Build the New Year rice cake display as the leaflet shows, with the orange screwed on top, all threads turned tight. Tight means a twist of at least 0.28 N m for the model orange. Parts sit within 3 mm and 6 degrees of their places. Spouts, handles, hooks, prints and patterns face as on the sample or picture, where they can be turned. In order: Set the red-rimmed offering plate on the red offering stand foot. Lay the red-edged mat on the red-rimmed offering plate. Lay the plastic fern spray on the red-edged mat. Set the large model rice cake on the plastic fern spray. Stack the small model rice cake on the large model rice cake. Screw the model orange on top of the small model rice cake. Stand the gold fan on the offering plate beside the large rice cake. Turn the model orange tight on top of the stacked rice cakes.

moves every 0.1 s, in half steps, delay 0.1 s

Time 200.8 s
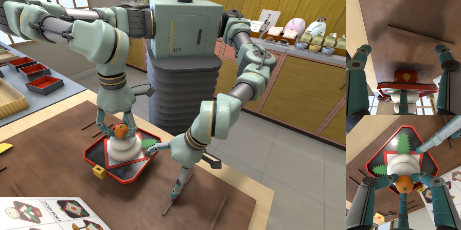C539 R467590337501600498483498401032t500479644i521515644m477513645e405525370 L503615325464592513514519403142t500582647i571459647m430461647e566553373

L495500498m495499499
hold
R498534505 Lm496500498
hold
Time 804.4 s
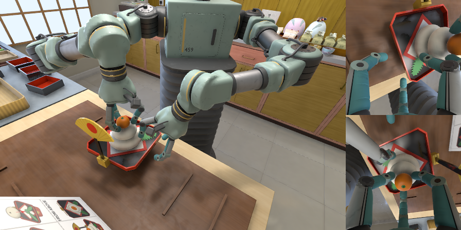C539 R466589346500600500402500479041t500472646i525514647m475515646e408552379 L490603338454588510414453520078t500547647i541477647m459476647e583542358

Rt500504500i496498500m504497500 L491508504
Rt500499500i499499500m501499500 L493508504
Rt500512495i483490491m517490492 L493506504
Rt500525487i468482478m532482479 L495504503
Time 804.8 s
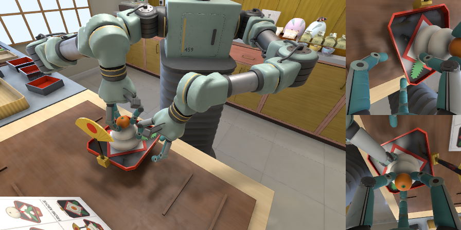C539 R465589346500600500402500479038t500473646i523513647m476514647e408552379 L488604338454588510414453520078t500547647i541477647m459476647e581544358

Rt500534480i459477467m540477468
Rt500532481
Ri461478469 L500498504
R501494502
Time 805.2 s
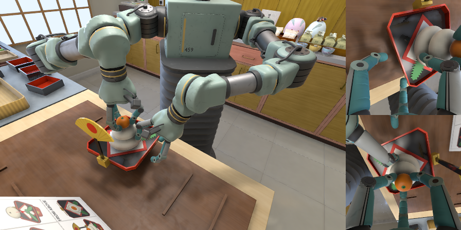C539 R466589346500600500402500479033t500476645i521512645m478513646e409553379 L488605338454588510414453520078t500547647i541477647m459476647e580544358

hold
Lt500501500
hold
hold
R501492502 Lm499500499
R501490502
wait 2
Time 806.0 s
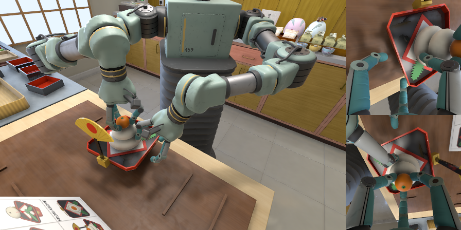C539 R465589346500600500402500479033t500476645i521512646m478513646e408552379 L487605338454588510414453520078t500547647i541477647m459476646e580544358

hold
Lm500500501
hold
R503492501 L502500503
R501494502 L500504504
R501496502 L500510504
